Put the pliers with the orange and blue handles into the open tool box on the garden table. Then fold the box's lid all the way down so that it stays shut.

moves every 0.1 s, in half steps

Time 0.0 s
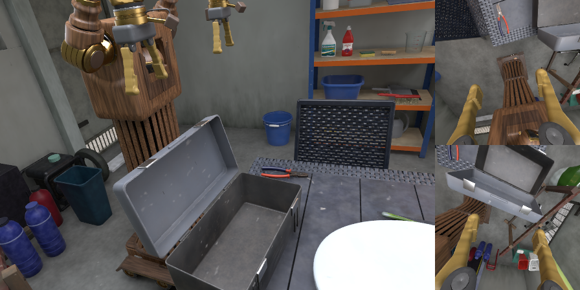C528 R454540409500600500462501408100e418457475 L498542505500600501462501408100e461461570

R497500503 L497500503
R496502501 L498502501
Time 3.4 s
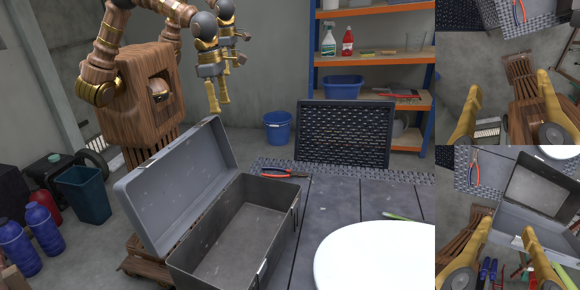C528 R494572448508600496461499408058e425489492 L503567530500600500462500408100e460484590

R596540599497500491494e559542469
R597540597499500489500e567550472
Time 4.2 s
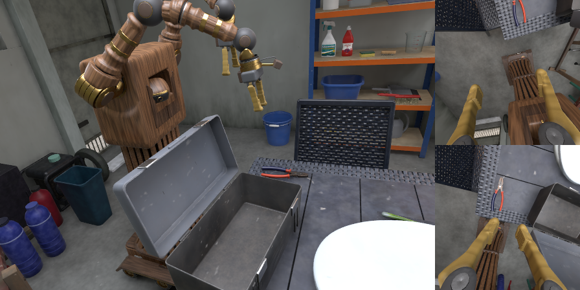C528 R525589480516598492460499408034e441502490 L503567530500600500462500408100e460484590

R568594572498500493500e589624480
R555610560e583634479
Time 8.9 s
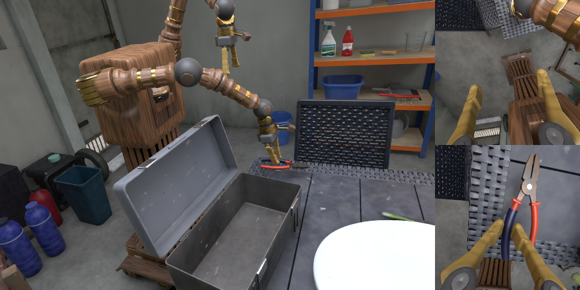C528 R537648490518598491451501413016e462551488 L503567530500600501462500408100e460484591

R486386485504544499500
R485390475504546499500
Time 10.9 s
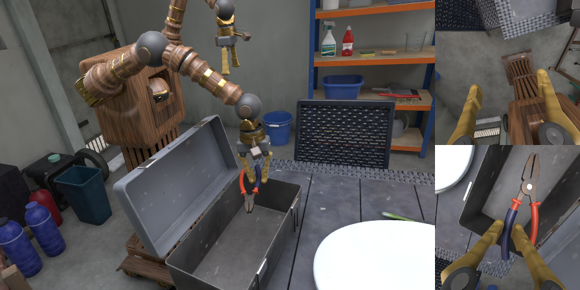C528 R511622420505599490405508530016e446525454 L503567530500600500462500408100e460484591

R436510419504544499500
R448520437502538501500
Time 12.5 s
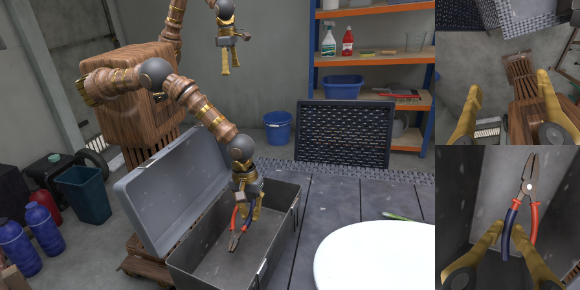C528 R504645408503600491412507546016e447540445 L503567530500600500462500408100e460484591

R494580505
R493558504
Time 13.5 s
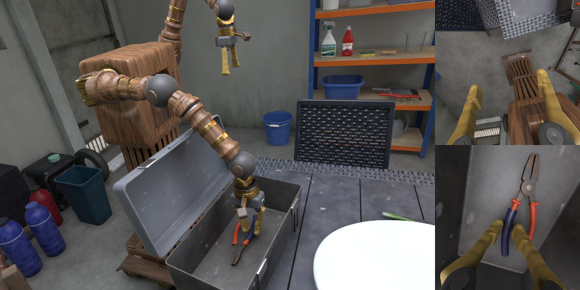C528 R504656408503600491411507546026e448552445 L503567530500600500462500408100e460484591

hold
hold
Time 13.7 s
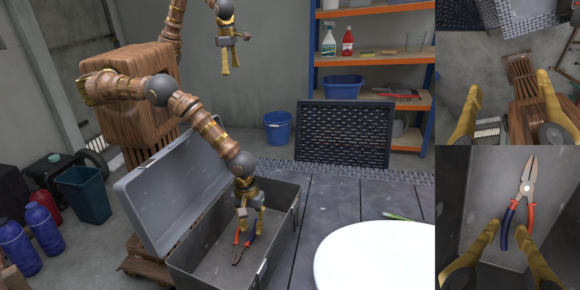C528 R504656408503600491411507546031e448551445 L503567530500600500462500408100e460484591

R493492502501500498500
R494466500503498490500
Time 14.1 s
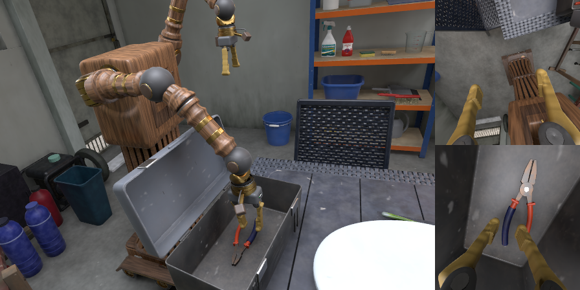C528 R504649407510599493411512544035e446546443 L503567530500600501462500408100e460484591

R483372495511490462509
R476360491512488458500
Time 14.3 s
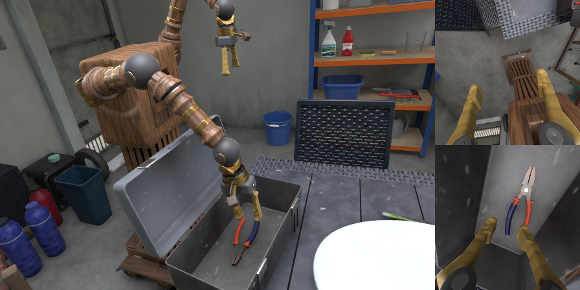C528 R503639407521598497412521542041e440535439 L503567530500600501462500408100e460484591

R471364492512488460500
R476402495508492471500e435462464
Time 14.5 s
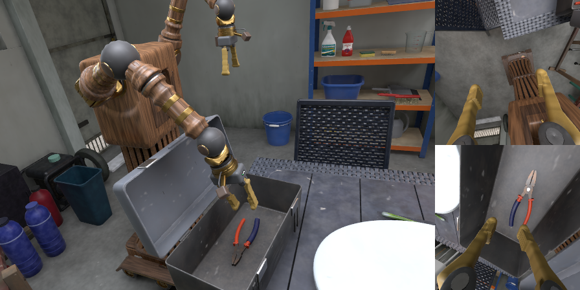C528 R500628406533594501413530540041e430526433 L503567530500600501462500408100e460484591

R485446500e488490497
R493480502504498495500e533508522
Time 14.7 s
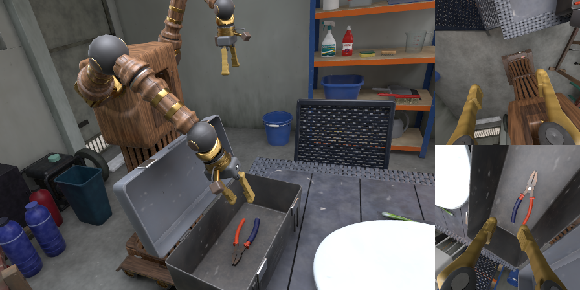C528 R499624406536593503414532540041e425522432 L503567530500600501462500408100e460484591

Re556514537
Re563518541
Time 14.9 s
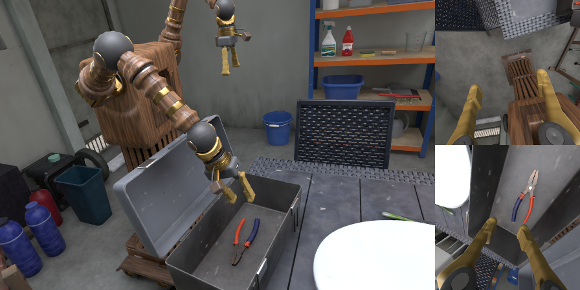C528 R500624406537593504414532540041e427521434 L503567530500600501462500408100e460484591

Re564520546
Re565524548
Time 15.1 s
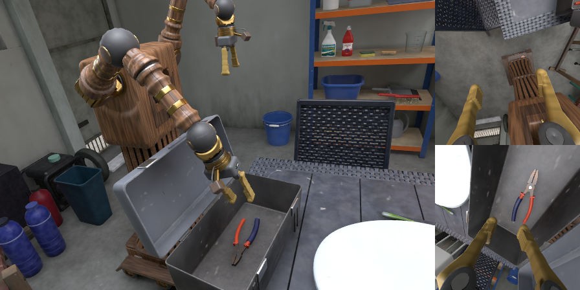C528 R499624406536593504414532540041e430520437 L503567530500600501462501408100e460484591

Re566528551
Re568534551
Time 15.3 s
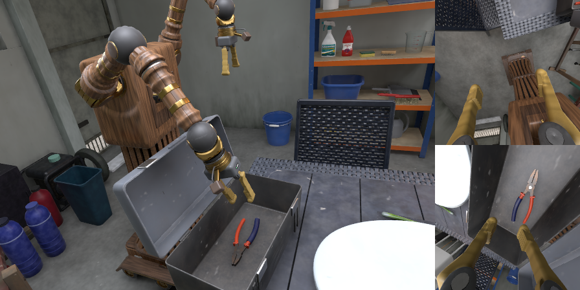C528 R499624406536593504414532540041e434519441 L503567530500600501462501408100e460484591

Re569538556
R496498501e570544558
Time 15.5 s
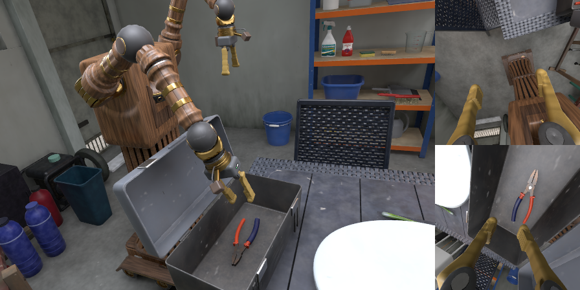C528 R499624406536593504414532540041e437519446 L503567530500600501462501408100e460484591

Re572552561
Re572560561
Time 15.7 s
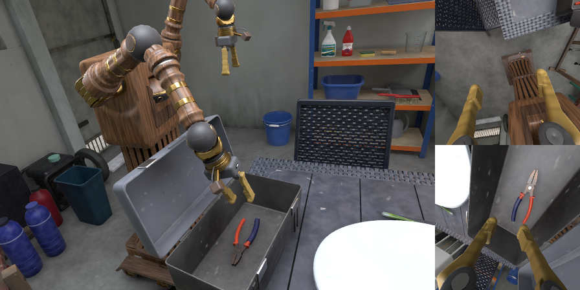C528 R499624406536593504414532540041e442520451 L503567530500600501462501408100e460484591

Re569568562
R498496501e564574560
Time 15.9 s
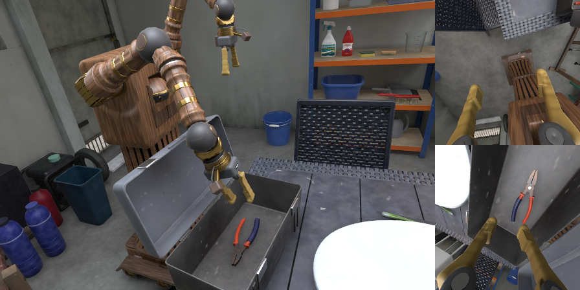C528 R499624406536593504414532540041e447523456 L503567530500600501462501408100e460483590

R490464497501498488500e535542535
R478420491503496474500e497490503
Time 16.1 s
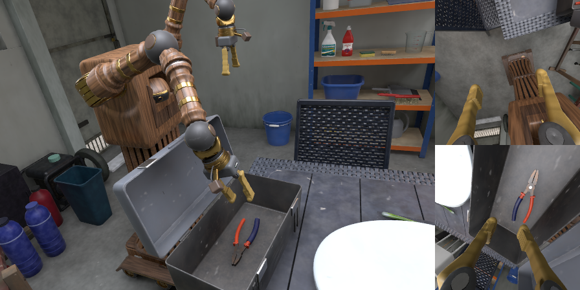C528 R499623406537593504414533539041e450526461 L503567530500600501462501408100e460484590

R463382485504494464500e461444478
R453364484502492457500e439426465
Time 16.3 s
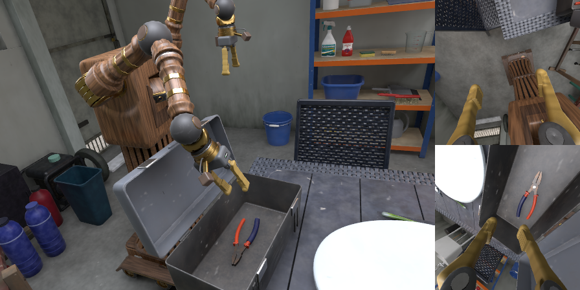C528 R496611404549587506418543538041e447520461 L503567530500600501462500408100e460484591

R446362486500492456500
R443364487496492455500
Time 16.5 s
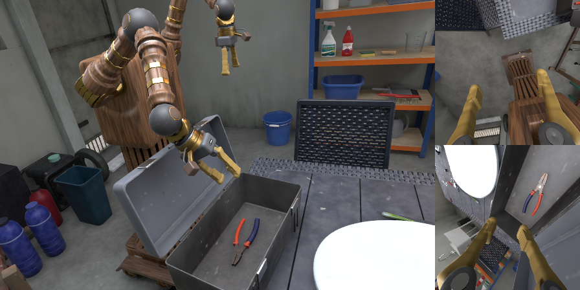C528 R492599403559580507424553536041e440511459 L503567530500600501462500408100e460484591

R432368490494494457500e417430476
R423374494492496456500e416436481
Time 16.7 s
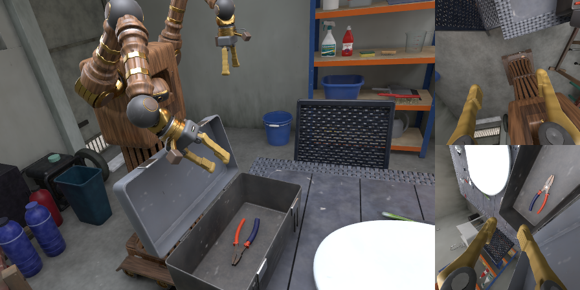C528 R486588402569572507431563534041e431503457 L503567530500600501462500408100e460484591

R409382498488498457500e412440487
R399392502485500458500e407446489
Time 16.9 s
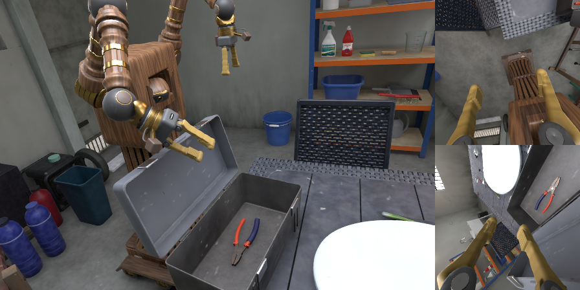C528 R479579401578563505439573531041e422496457 L503567530500600501462500408100e460484591

R388408505483504458500e410456492
R377422508483506458500e417468490
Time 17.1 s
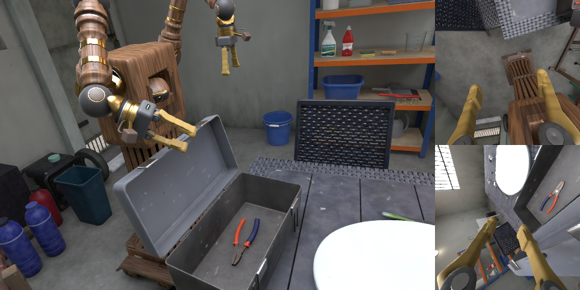C528 R470571402585553501449581528041e413490457 L503567530500600501462500408100e460484591

R367444511481506457500e438484484
R363466514479506456500e469504470
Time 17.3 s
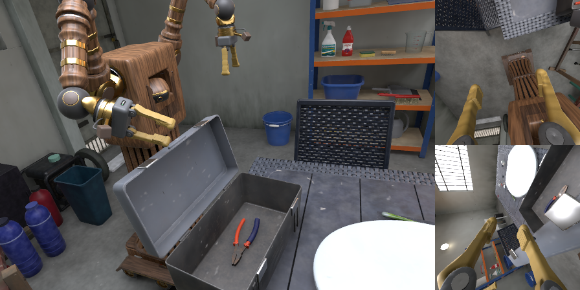C528 R462567402589545497457587526041e405487457 L503567530500600501462500408100e460484591

R363498514479508456500e498530443
R366526515478508456500e491552410
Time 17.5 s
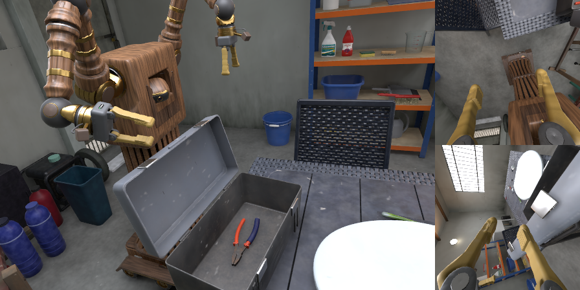C528 R448566404595529492473594520041e402488454 L503567530500600500462500408100e460484591

R381560515477512458500e467576378
R399588518476514460500e440602355
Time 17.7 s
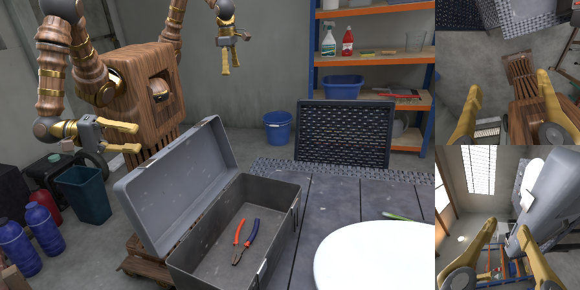C528 R439571405598517488485598514041e399493445 L503567530500600500462500408100e460484591

R429612523478520462500e417630349
R462626529479522467500e409656356
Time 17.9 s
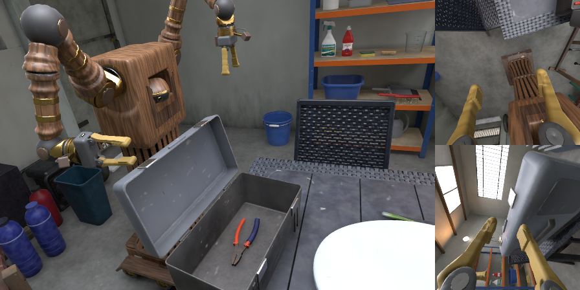C528 R433581407598504481497600509041e392502432 L503567530500600500462500408100e460484591

R496630536480526469500
R523626542481530472500
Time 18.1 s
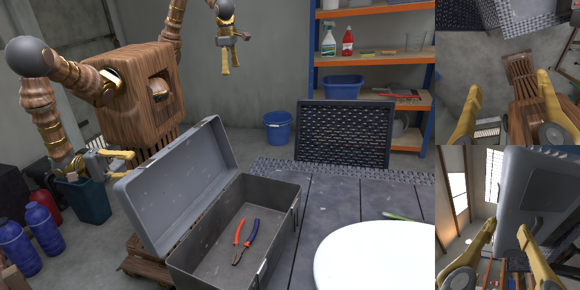C528 R433592410596494474507600503041e383516421 L503567530500600500462500408100e460484591

R537604544484532477500
R544580542488530484500
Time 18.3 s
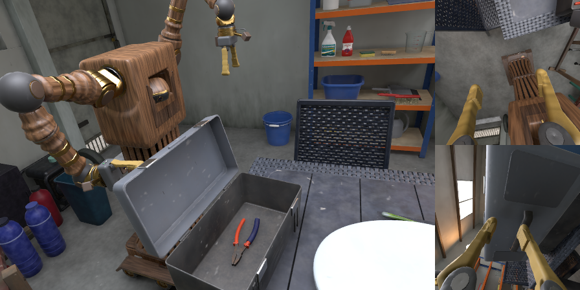C528 R437601413593485465515599497041e374534413 L503567530500600500462500408100e460483591

R544558540491526489500
R546544536490524491500
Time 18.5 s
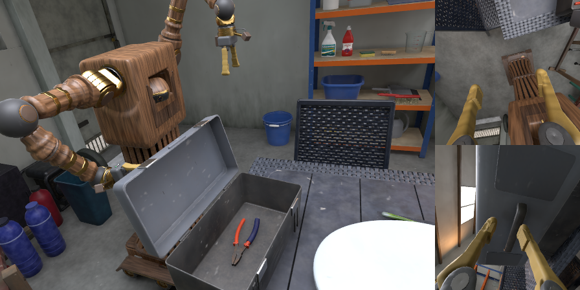C528 R441606417589481458518598494041e365548412 L503567530500600500462500408100e460483591

R546536534492522491500
R542526529493520494500
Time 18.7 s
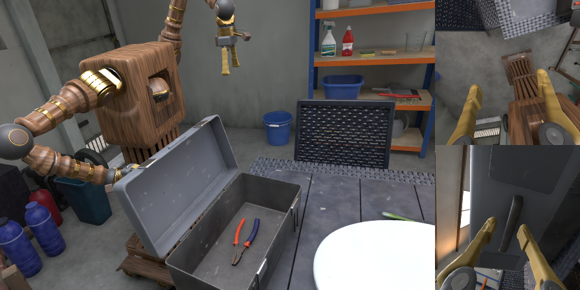C528 R445609419585478452520597490041e353565415 L503567530500600500462500408100e460483591

R529514523
hold
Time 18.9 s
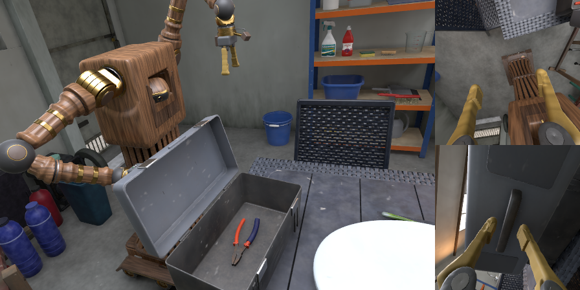C528 R447611421582476449521597488041e345578422 L503567530500600500462500408100e460484591

hold
hold
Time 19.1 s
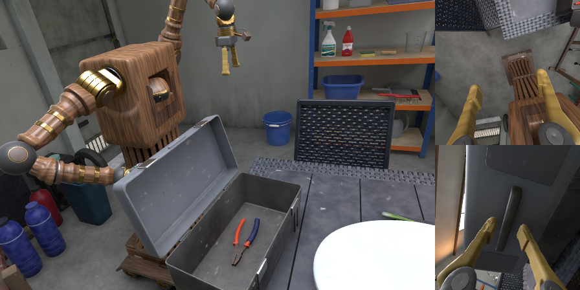C528 R448611421583477449520597488041e344580423 L503567530500600500462500408100e460484590

hold
hold
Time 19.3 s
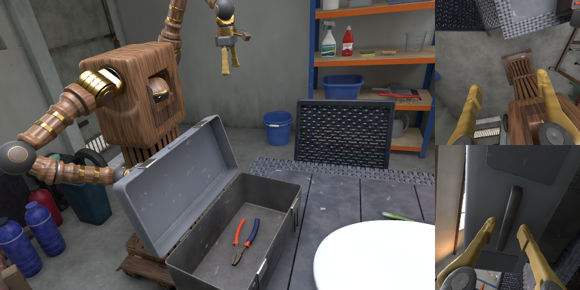C528 R448611421583477450520597488041e344580423 L503567530500600500462500408100e460484590

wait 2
R494498500
hold
